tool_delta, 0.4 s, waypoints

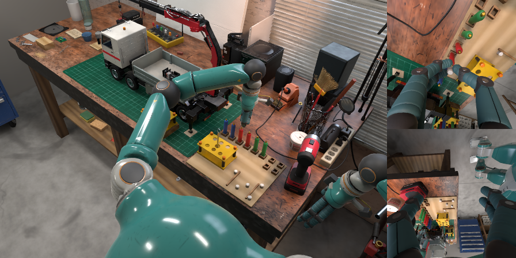R 341 746 478, -25 94 22, -67 0 -74, 110, tips 0 -64 146, 12 63 147, -12 63 147. L 196 788 873, -2 100 4, -28 3 -96, 3, tips 0 10 145, 12 -6 146, -12 -14 147. Base. Camera 1735, 0 69 73, 100 0 0

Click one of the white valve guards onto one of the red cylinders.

R500499501500500500501t500500500i500499501m500499501 L500500510500501500497t500498499i500499500m500503499 B500500500
